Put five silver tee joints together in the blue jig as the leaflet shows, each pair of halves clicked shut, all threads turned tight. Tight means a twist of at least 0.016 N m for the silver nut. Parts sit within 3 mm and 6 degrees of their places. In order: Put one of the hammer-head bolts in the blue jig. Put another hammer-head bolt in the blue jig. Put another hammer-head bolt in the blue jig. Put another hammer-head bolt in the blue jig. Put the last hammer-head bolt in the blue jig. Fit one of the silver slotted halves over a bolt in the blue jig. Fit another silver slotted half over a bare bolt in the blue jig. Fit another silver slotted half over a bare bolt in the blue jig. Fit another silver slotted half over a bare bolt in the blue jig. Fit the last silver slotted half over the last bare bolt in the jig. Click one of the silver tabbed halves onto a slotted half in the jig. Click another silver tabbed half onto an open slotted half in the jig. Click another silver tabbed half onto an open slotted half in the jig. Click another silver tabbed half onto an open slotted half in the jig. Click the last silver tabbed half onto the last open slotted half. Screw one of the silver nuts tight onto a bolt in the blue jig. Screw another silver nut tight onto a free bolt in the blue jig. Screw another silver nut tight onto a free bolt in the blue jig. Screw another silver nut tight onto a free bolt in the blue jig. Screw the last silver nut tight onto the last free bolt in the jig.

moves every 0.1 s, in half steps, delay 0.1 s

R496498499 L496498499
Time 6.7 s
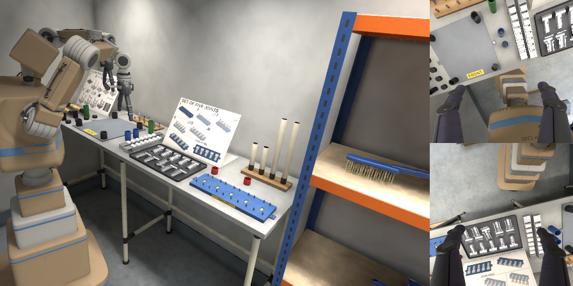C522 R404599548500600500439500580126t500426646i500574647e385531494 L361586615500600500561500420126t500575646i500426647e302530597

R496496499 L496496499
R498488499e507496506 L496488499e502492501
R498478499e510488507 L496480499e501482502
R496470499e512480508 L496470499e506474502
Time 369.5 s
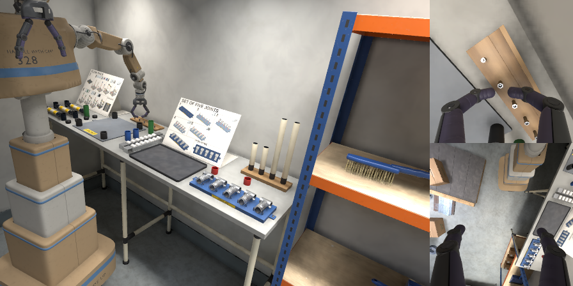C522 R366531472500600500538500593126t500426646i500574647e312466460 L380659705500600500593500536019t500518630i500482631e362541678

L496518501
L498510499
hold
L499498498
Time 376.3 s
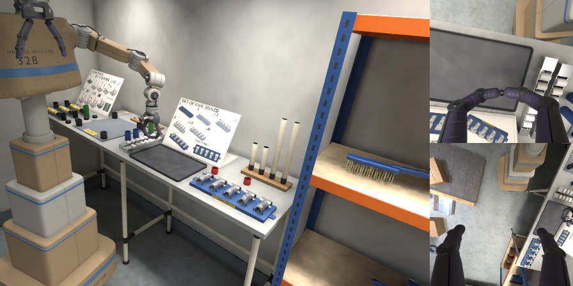C522 R368531471500600500538500593126t500426646i500574647e314466458 L430640576500600500408500540005t500512629i500490630e402549616

L498496499 B519496500
B522494500
B525493500
B529493500
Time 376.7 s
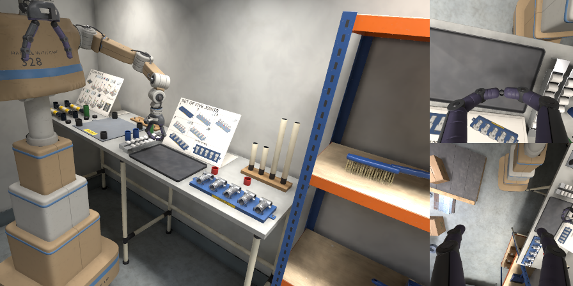C522 R376531465500600500538500593126t500426646i500574647e322466453 L438640571500600500408500540005t500512629i500490630e410549610

B531493500
B534492500
B536491500
B538490500
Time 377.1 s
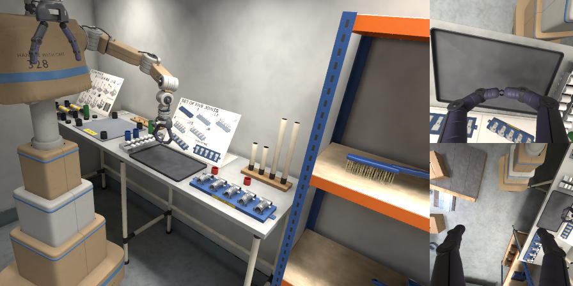C522 R388531456500600500538500593126t500426646i500574647e334466444 L450640562500600500408500540005t500512629i500490630e422549602

B541490500
B542490500
B543489500
B544489500
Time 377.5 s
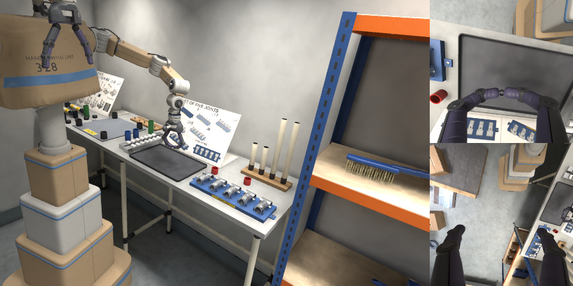C522 R403531445500600500538500593126t500426646i500574647e348466433 L465640551500600500408500540005t500512629i500490630e437549591

B543489500
B544489500
B543490500
B544489500
